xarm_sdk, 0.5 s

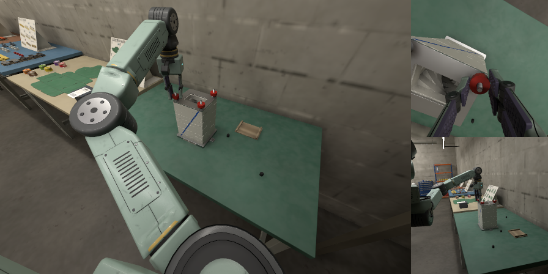R 748 306 250, 0 0 -100, -20 98 0, 30. Base. Camera 234 22 571, 67 20 -71, 28 -96 0
arm.set_servo_cartesian([747.7, 306.1, 250.3, -179.9, 0.0, -168.5])
arm.set_gripper_position(210)
base.move(0.0, 0.0, 0.0)

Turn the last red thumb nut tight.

arm.set_servo_cartesian([747.5, 307.1, 249.3, -179.9, 0.0, -168.0])
arm.set_gripper_position(316)
base.move(0.2, 0.1, 0.0)
